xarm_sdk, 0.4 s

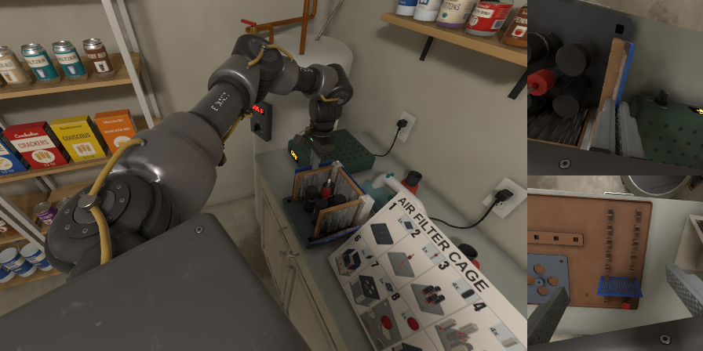R 343 -389 1240, 0 0 -100, 0 100 0, 110. L 605 474 1046, 0 0 -100, 30 95 0, 3. Base. Head 54 43. Camera 99 67 1584, 43 59 -69, 81 -59 0
right.set_servo_cartesian([343.3, -389.5, 1239.6, -180.0, -0.1, 180.0])
right.set_gripper_position(850)
left.set_servo_cartesian([604.6, 473.8, 1046.1, 179.8, 0.2, 162.6])
left.set_gripper_position(23)
base.move(0.0, 0.0, 0.0)
head.move(54.1, 43.2)

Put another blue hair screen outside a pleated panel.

right.set_servo_cartesian([343.3, -389.7, 1239.5, -180.0, 0.0, 180.0])
left.set_servo_cartesian([604.9, 473.5, 1045.9, 179.8, 0.1, 162.6])
left.set_gripper_position(138)
head.move(54.0, 43.2)
